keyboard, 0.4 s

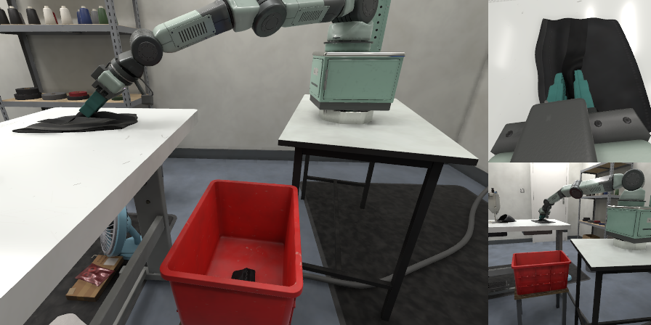R -405 143 662, -74 67 -10, -13 0 99, 17. Camera 944, 0 40 91, 100 0 0

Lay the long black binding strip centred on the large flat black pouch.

> z33
